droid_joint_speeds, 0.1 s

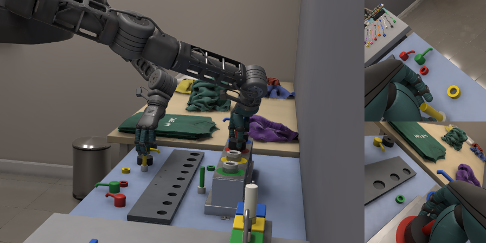R joints 68 -14 -78 11 107 -69 -93, 596 75 129, 0 0 -100, -26 97 0, 42, tips 15 17 124, 25 73 125, 7 75 125, -10 40 60. L joints 22 51 -63 115 71 -53 -52, 309 105 71, 0 0 -100, 13 99 0, 25, tips 15 -27 124, 24 -67 126, 6 -67 125, -10 -40 66. Torso joints 462. Base. Camera 713 -1510 559, -17 96 -23, 98 19 4

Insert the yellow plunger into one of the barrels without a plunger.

[0.00, 0.39, -0.48, 0.72, 0.35, 0.23, 0.40, 0.72, 0.000, 0.000, 0.000, 0.000, 0.000, 0.000, 0.000, 0.000, 0.000, 0.000, 0.005, -0.010, 0.01, 0.00, 0.00, 0.01, 0.00, -0.01, 0.01, 0.73, 0.000, 0.000, 0.000, 0.000, 0.000, 0.000, 0.000, 0.000, 0.000, 0.000, 0.000, 0.000, -0.006, 0.000, 0.000, 0.00]
